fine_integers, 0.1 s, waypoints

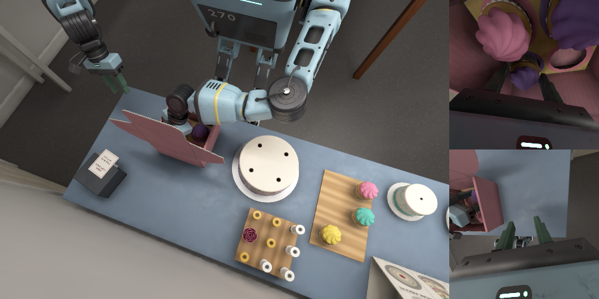R 428 -318 172, 25 24 -94, 12 -97 -22, 40. L 509 -111 55, 37 -21 -91, 51 86 1, 66. Base. Camera 732 191 819, -31 -13 -94, -33 94 -2
42774,-31845,17214,-28815,-1281,-3814,3974,50913,-11127,5524,7288,26144,-1422,6570,0,0,0

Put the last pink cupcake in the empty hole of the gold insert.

42770,-31805,17218,-28797,-1379,-3820,3974,50508,-10564,9088,7169,26145,-1398,6570,-47,24,0
